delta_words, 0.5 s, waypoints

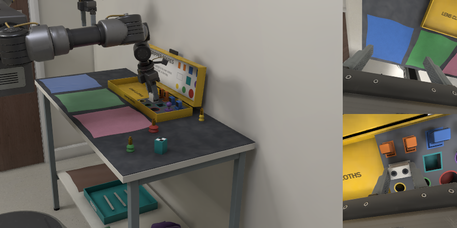R -68 588 1731, 22 97 13, 50 1 -87, 41. L -394 343 2039, 0 100 0, 53 0 -85, 110. Base. Camera 1436, 1 36 93, 100 -2 0

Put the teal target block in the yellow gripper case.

R up 4 tipaway 0 open 12 L right 0 B500500500
